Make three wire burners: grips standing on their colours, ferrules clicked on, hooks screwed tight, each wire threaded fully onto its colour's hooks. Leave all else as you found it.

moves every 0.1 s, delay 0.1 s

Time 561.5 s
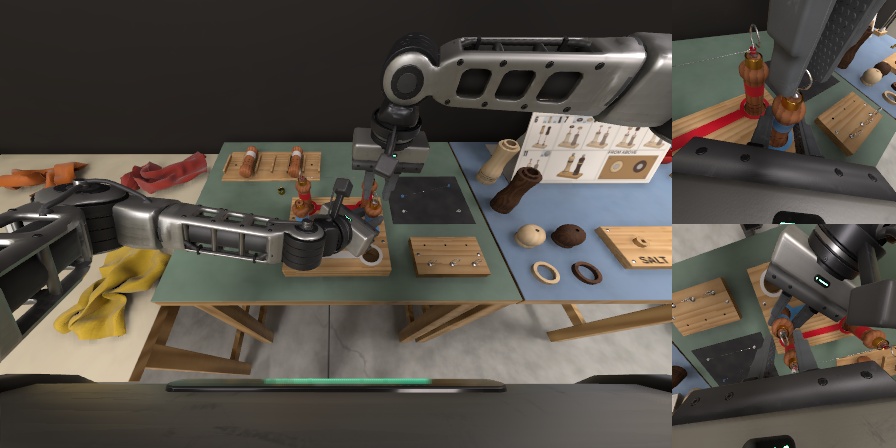C555 R518585326496600500401496487004e588525302 L521603329562547563571501429027e416563297 E500555

R500500500500498500500
R500501500500504500500
R500502500500525500500
R500503500500548500500
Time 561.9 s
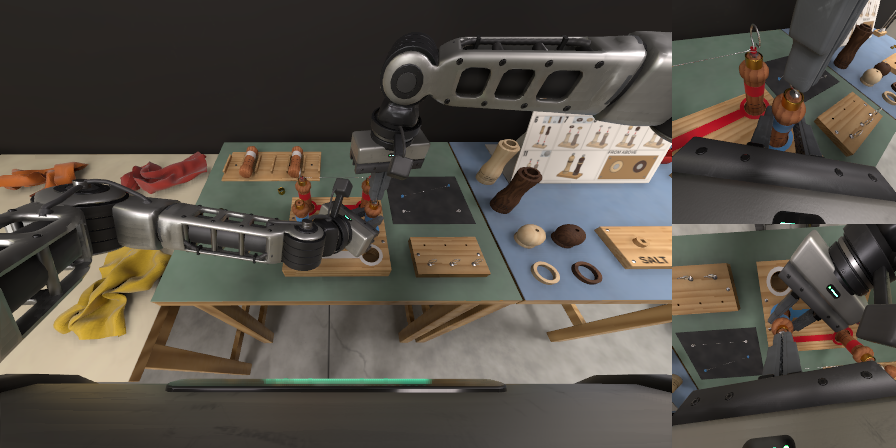C555 R518585327496600500401496489002e588525302 L521603329562547563571500430027e416563297 E500555

R500503501500559500500e500499500
R501503501499561500500
R501503501499561500500e497497501
R501503500500562500500
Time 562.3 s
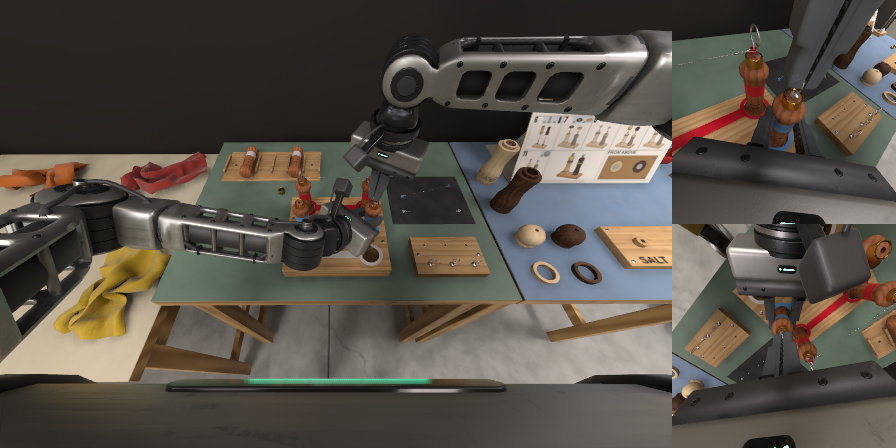C555 R518585327496600502418496558002e588525302 L521603329562547563571500429027e416563297 E500555

R501503500500562500500
R502503500499562500500e498498501
R502503500499562500500
R502503499499561500500
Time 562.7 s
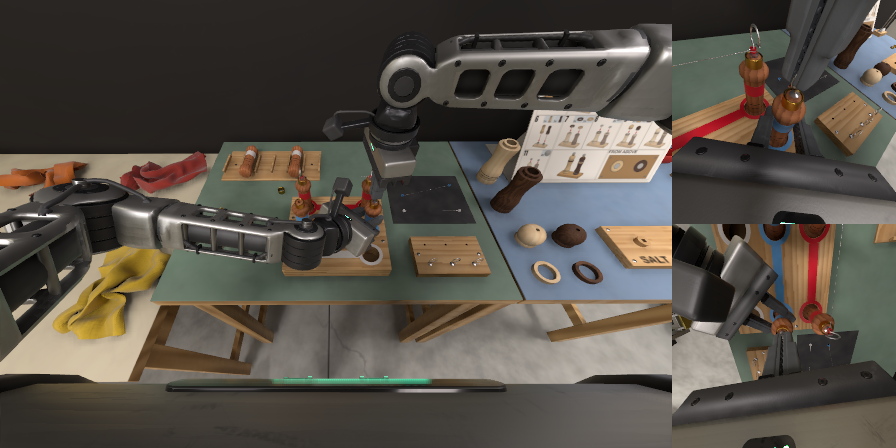C555 R519585327499600504506496600002e587523303 L521603329562547563571501429027e416563297 E500555

R501503499499561500500e496499502
R501503498499562500500
R501503498499562500500
R501503498499559500500e497498501
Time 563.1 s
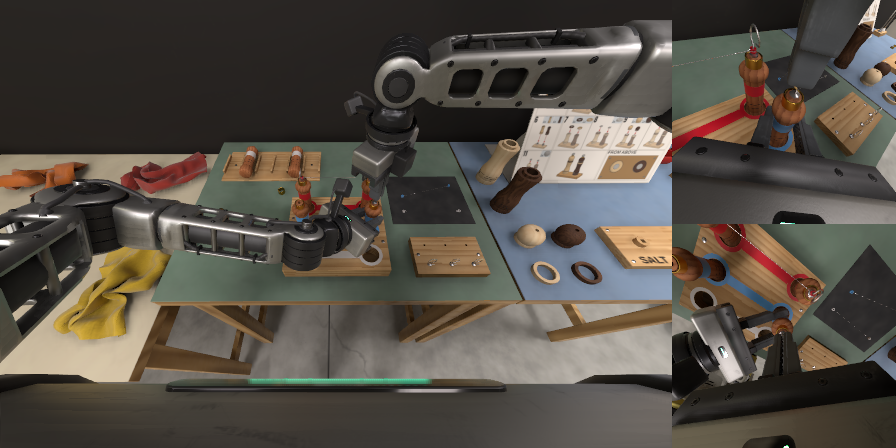C555 R519585327503600503582496558002e586523303 L521603329562547563571501429027e416563297 E500555

R501503498499548500500
R500503498499535500500
R500503499499519500500
R500503499499508500500
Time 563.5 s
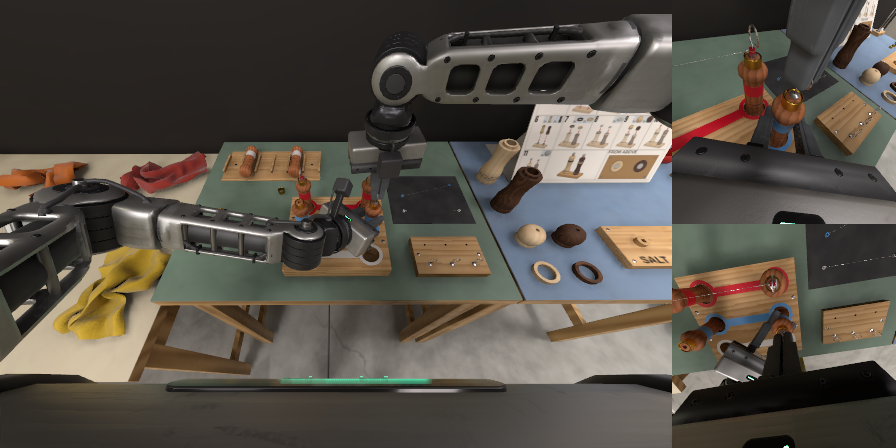C555 R519585327504600501600496500002e585522304 L521603329563547562570500428027e415563297 E500555

hold
hold
R500502499499502500524 L501500500500498500523
R500501499
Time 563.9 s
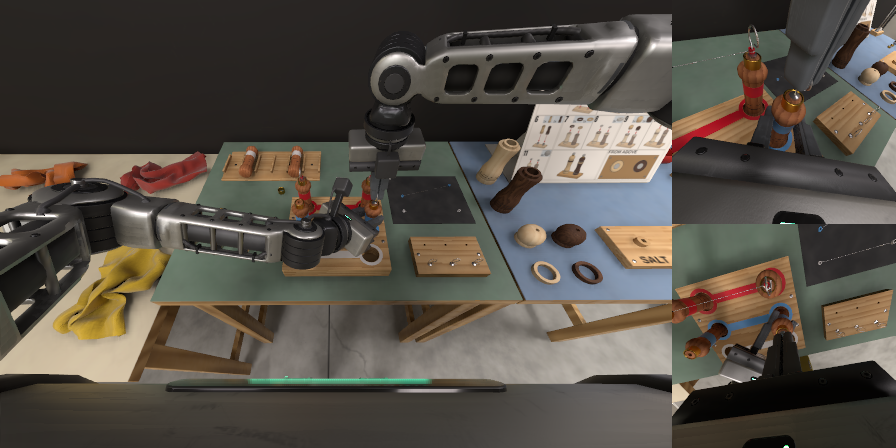C555 R519585327504600500600496499011e585522304 L521603329563547562570500428042e416563297 E500555

R500500500 L500500500
R500499500500502501500
hold
hold
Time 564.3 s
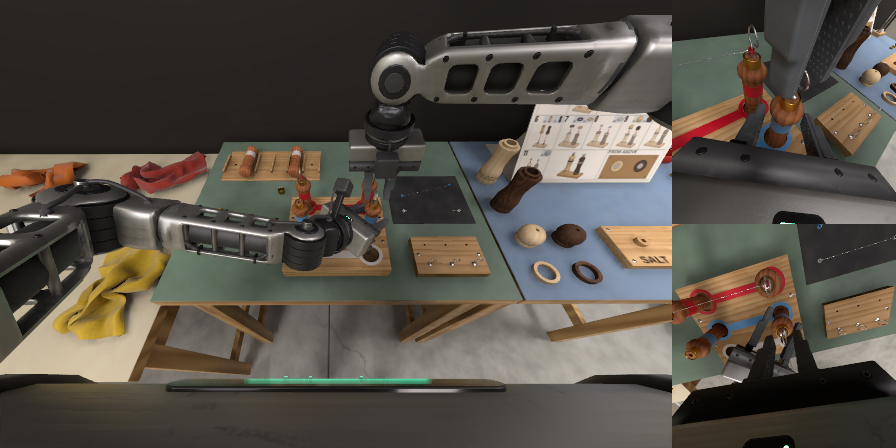C555 R519585326503600500600497497026e585522303 L521603329562547563571500429050e416563297 E500555

L500500500
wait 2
R501495500 L497498497
R501489500500499500500 L493495493
R504484499500496500500 L487490489
R510483496500491500500 L481486486
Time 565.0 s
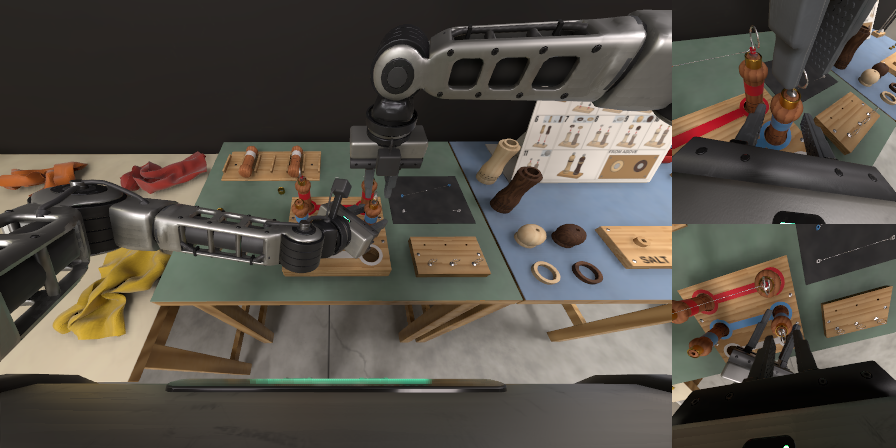C555 R519582326503600500600497498026e586520303 L519601327562547563571500430050e413562296 E500555

R521490492500482500500 L474482489e473485492
R531499489499474500500 L469478493e469478491
R539511486498468501500 L464475499500500499500e463473486
R542518485498465501500 L460474503
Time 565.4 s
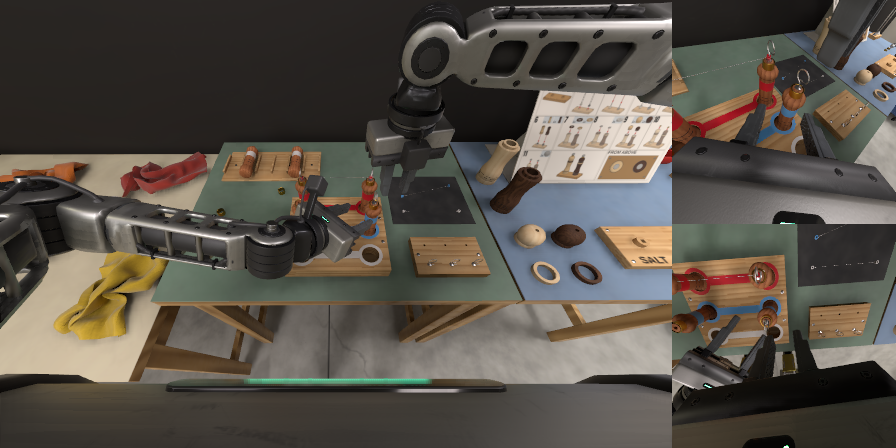C555 R530579323503600500596498527026e598521296 L507593322562547563571500429050e400554292 E500555

R543521484499463501500 L457477503
R543523484499463501500 L456483501
R543523484499463501500e531510465 L458496498
R543523485499463501500e527507464 L461509497
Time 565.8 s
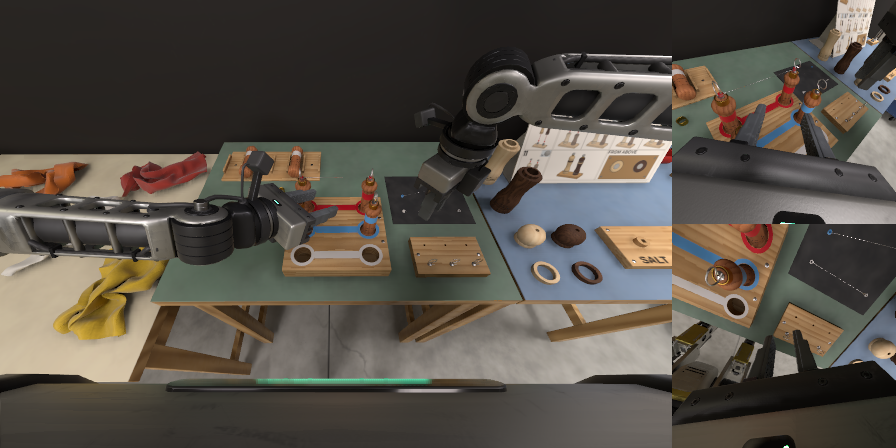C555 R548589316501600499568500573026e613527281 L489584323563546563571500430050e382544277 E500555

R543523485498463501500 L469522496
R543523484498464501500 L477529496
R541522485499465500500 L486526497
R536519487499468500500 L492519498
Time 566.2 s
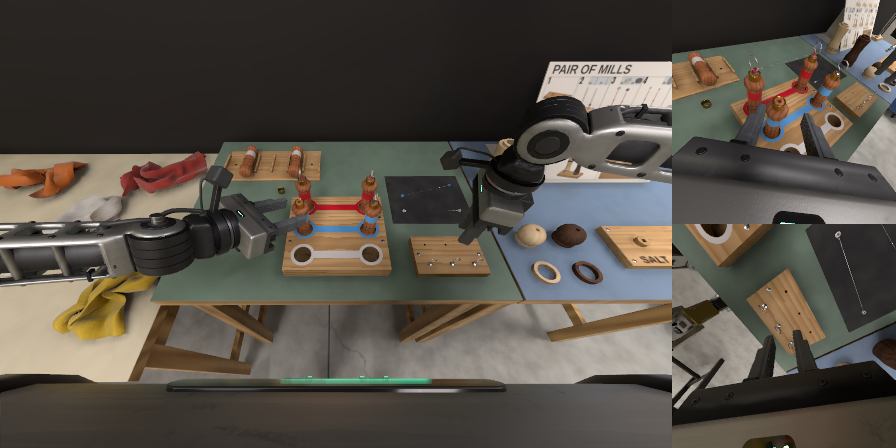C555 R567598309500600497522503598026e623530265 L476593321563546563571500429050e377545266 E500555

R527514490499476500500 L497510500
R518510494500484500500 L499504500
R509505497500492500500
L500500500
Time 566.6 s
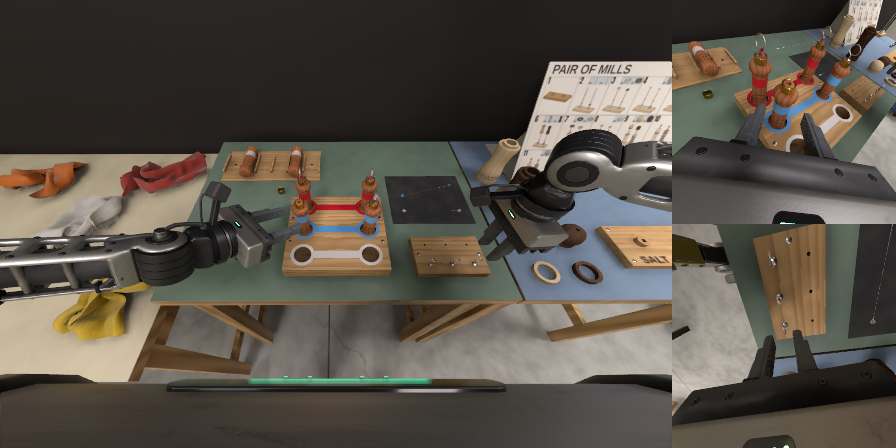C555 R577604305500600496490504599026e626531257 L475597321563546563571500429050e376547265 E500555

hold
hold
hold
R499506500 L502501502
R499513500500499500500 L504503505499500501500
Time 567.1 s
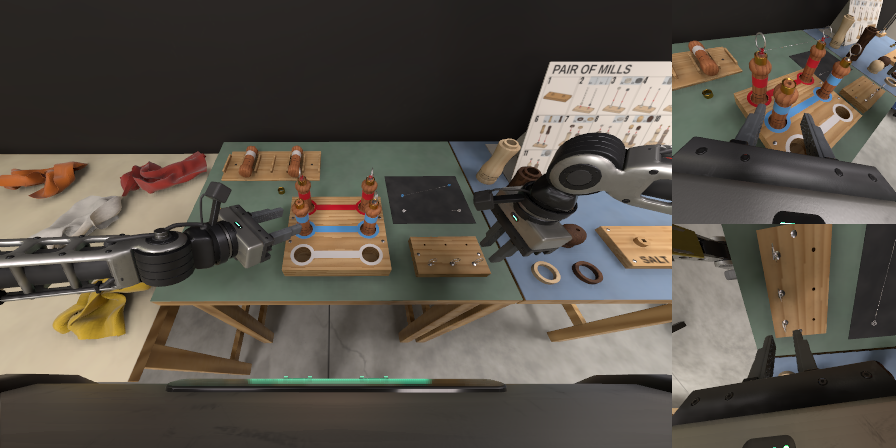C555 R577604305500600496490504599026e626531258 L475597321563546563571500430050e377547265 E500555

R499519500500498500500 L508506509
R499520500 L511508512e510505517
R499516500 L512510513e512506518
R500510500 L511509512
